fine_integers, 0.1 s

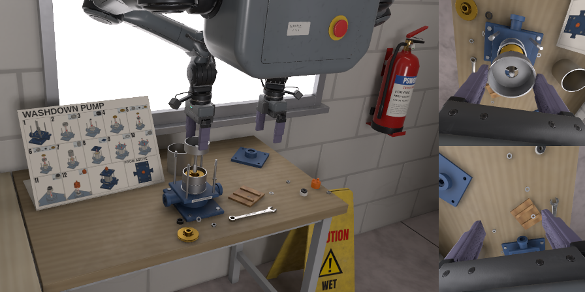R 362 -273 986, 0 -1 -100, -100 0 0, 94. L 352 -2 1003, 0 0 -100, 100 0 0, 75. Base. Camera -747 577 1570, 78 -47 -42, -48 -87 9
36201,-27267,98577,22200,-22144,63,9400,35227,-175,100262,-22226,-22203,-11,7497,0,0,0

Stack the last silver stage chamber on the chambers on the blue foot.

36201,-27248,98601,22203,-22143,61,9400,35232,-171,97739,-22231,-22231,-29,7106,-1,3,0
